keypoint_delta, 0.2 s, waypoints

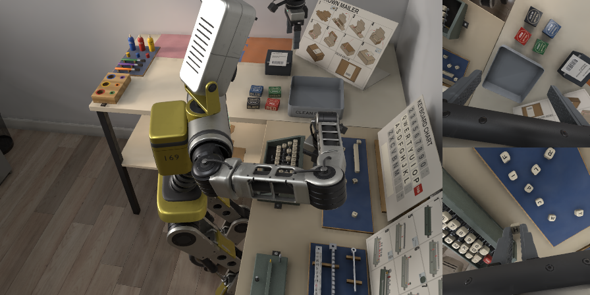R 253 958 871, 1 100 0, 79 -1 -61, 14. L 215 735 1344, 0 100 0, -7 0 100, 110. Base. Camera 1051, -5 69 72, 100 7 0

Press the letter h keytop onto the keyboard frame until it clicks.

R460498531515500499480500504 L500500500 B500500500
